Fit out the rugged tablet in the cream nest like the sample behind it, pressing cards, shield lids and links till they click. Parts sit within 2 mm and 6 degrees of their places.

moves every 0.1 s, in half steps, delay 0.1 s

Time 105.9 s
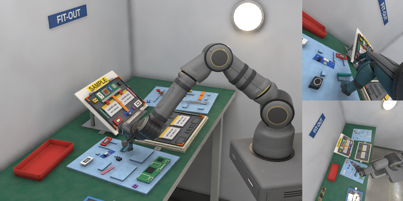C525 R470682559479593531461463585042t513502600i513578601m506536562e549596541

R500500502473562490500
R499498504473562494500
R501498504472560498500
R501500504473556501500
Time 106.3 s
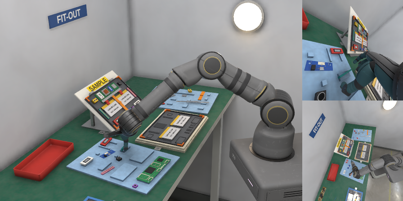C525 R470682559495598520495480598043t513501600i513578601m506536562e543604541

R501500504477552501500
R501500504481542502500
R502500502487532502500
R502500502491522502500
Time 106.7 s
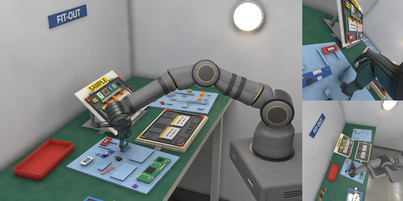C525 R470682559498600506528495596043t513501600i513578601m506536562e540611543

R500498502496514501500
R500500502496508501500
R500502502
hold
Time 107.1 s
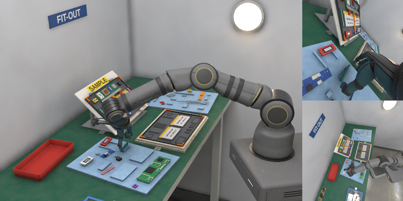C525 R471682559498600501538500592043t513501600i513578601m506536562e539614543

R500502500
hold
hold
R500502500t500502500i500498500
R500506502t500506500i500494500m500500499
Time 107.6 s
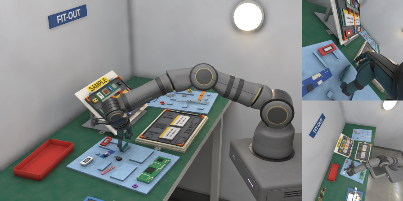C525 R470683559498600501538500592043t513501600i513578601m506536562e539614543

R498510502498500498500t500502500i500498500m499500500
R497514504498498498500t500504500i500496500m500500499
R498514502498498498500t500505500i500495500m500500497
R498512502498498498500
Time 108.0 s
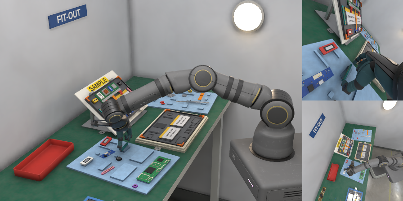C525 R470685559499600500538500593037t513506600i513573601m505536561e538615543

R498512502t500503500m500500497
R498514502t500501500i500499500m500500497
R498518502i501498500
R498512502t500502499i501496500m500500497
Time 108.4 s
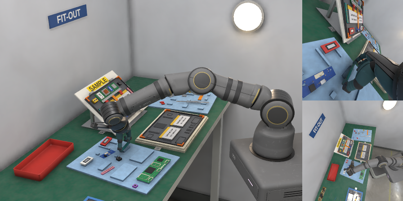C525 R470687559500600500537500593034t513507600i512573601m505536557e537617543

hold
Rm500500498
Rm500501498
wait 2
Rt500501500i500498500
Rt500501500i500499500m500499501
Rt500499501i500501501
R500496500t500499502i500501502
R500492500
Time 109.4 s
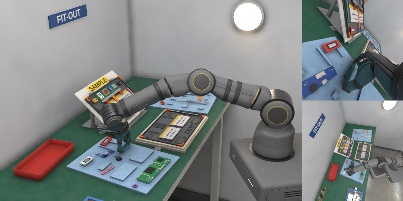C525 R470688559500600500537500593035t513508600i513574601m505537554e537618543

Rt500500501
hold
hold
Rt500497499i500502497m500500508
Rt500498494i500499493
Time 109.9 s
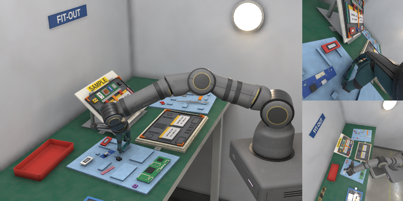C525 R470687559500600500537500593036t513507602i513575603m505536555e537618543

hold
Rt500501494i500497494
Rt500504494i500496495
Rt500505495i500495496
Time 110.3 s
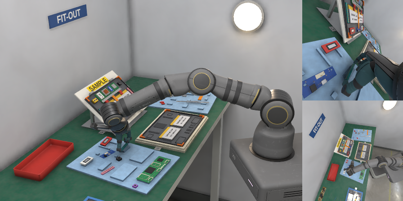C525 R470687559500600500537500593037t513505596i513573596m505536562e537618543

Rt500502501i500499501
Rt499503502i500496502m500500498
Rt500505502i501493501m500500497
hold
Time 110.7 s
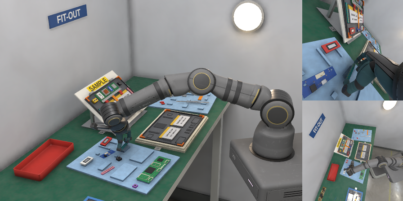C525 R470687559500600500537500593035t513507594i513572594m505536562e537618543

R500498500t501506500m500500497
R500494500m500500497
R500490500
R502490500503502507500m500500497
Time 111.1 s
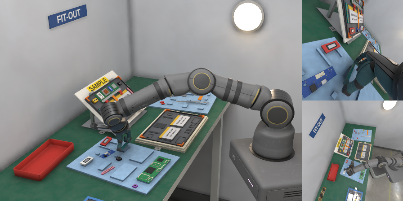C525 R470687559500600500537500593034t513507595i513571595m505536558e537618543

R504490501505506515500
R506492501513510527500
R506494501517514536500m500500498
R506498499522518543500
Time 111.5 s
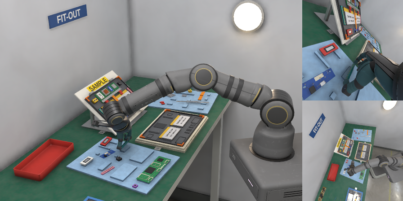C525 R470685559491600503540500592034t513507595i513571595m505536555e539613544

R507498497523520548500
R507500497527520548500m500501499
R507502497529520549500
R507504497529520547500
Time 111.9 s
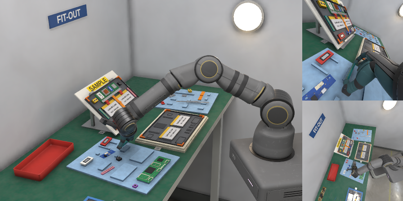C525 R470685559466592520550500586034t513507595i513571595m505537554e542606541

R505506497530520545500
R503506496530518541500
R503508496529518539500
R503508496526516532500
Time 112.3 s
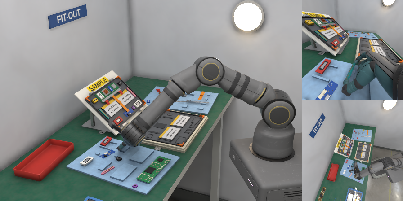C525 R470685560446574541560500580035t513507595i513571595m505537553e542606535

R502508498521512527500
R500506500513508515500
R500504500507504507500
hold
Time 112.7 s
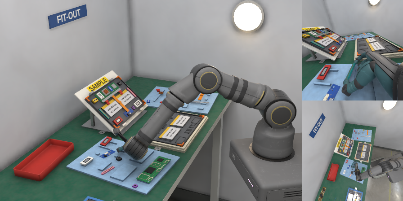C525 R470686560439557554566500575035t513507595i513571595m505537553e539610531

hold
hold
R502502502
R502506502
R502508500
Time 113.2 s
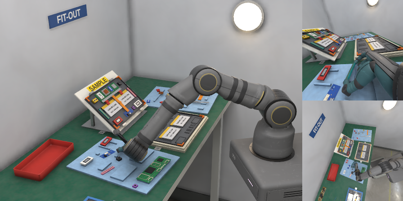C525 R470687560438556555567500574035t513507595i513571595m505537553e539611530

hold
R500504500
hold
hold
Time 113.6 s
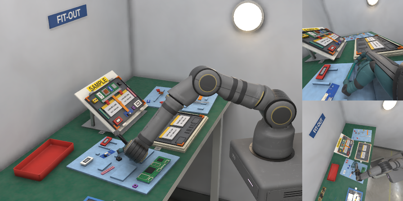C525 R471688559438556555567500574035t513507595i513571595m505537553e538612530

hold
R500498500t500503500i500497500
Rt500501500i500499500
Rt500499501i500501501
